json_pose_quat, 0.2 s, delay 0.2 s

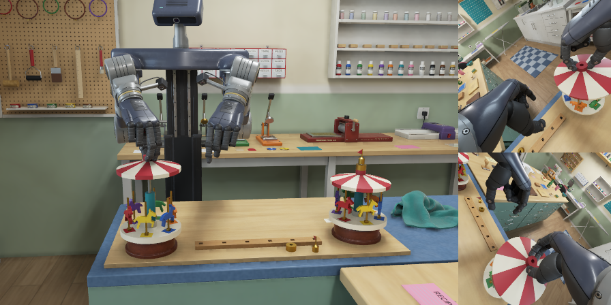R 688 -75 255, 2 1 -100, 87 50 3, 17, tips 15 29 125, 23 62 125, 6 60 125, -10 42 56, -22 42 51. L 697 83 255, -6 -17 -98, -94 34 0, 30, tips 15 -15 124, 15 -78 125, 6 -44 75, -9 -40 66, -21 -39 59. Base. Camera 1675 20 470, -97 10 -21, 10 99 1
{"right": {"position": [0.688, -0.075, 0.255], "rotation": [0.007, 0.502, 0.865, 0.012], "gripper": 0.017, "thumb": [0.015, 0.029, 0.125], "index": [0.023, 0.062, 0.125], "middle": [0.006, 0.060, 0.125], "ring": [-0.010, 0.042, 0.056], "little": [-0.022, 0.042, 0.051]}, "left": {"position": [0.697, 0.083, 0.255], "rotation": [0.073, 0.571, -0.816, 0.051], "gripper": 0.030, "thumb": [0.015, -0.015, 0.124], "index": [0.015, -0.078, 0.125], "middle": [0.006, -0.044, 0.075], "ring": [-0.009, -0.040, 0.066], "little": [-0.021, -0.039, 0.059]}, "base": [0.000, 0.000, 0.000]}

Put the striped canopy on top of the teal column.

{"right": {"position": [0.687, -0.075, 0.245], "gripper": 0.002, "thumb": [0.017, 0.053, 0.117], "index": [0.021, 0.049, 0.120], "middle": [0.005, 0.050, 0.121], "ring": [-0.010, 0.043, 0.056], "little": [-0.021, 0.041, 0.052]}, "left": {"position": [0.697, 0.083, 0.254], "thumb": [0.015, -0.016, 0.124], "index": [0.015, -0.077, 0.125], "middle": [0.006, -0.043, 0.075], "ring": [-0.010, -0.040, 0.066]}}
